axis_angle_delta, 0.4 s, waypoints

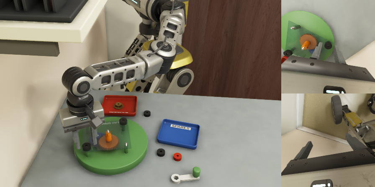R 42 -272 459, 0 0 -100, 0 100 0, 110. L 520 519 925, 0 0 -100, 100 -8 0, 37. Base. Camera 660 1136 1532, -37 -73 -58, -89 45 0

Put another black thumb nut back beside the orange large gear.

right position: 0.0 0.0 0.0
left position: -4.8 1.6 3.9; rotation: 0.00 0.00 1.00 34.7
